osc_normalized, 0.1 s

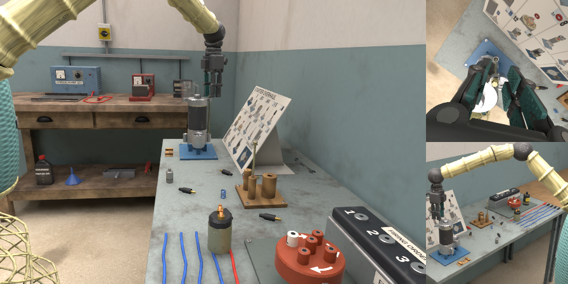R 880 -55 249, 0 0 -100, 2 -100 0, 30. Base. Camera 242 -1065 392, 52 81 -29, 85 -53 3

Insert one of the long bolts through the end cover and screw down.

[-0.008, 0.017, -0.002, 0.000, 0.000, 0.298, 0.47, 0.000, 0.000, 0.000]
